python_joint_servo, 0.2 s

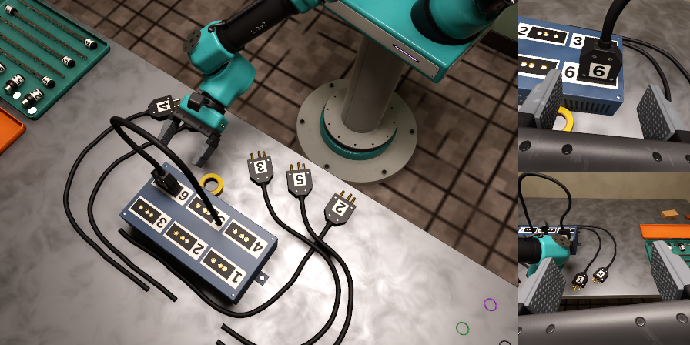R joints -19 -4 128 41 -25 113, 512 -227 406, 97 12 -22, 17 -96 20, 94. L joints -24 59 79 59 -46 123, 808 -15 126, 93 15 -34, 16 -99 0, 82. Camera 969 394 907, -27 -30 -91, -70 71 -3
right.servo_j([-0.331, -0.073, 2.241, 0.718, -0.432, 1.975])
right.gripper.move(0.094)
left.servo_j([-0.425, 1.038, 1.372, 1.023, -0.806, 2.150])
left.gripper.move(0.082)

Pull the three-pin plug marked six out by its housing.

right.servo_j([-0.331, -0.073, 2.241, 0.716, -0.431, 1.976])
left.servo_j([-0.419, 1.045, 1.358, 1.020, -0.799, 2.147])
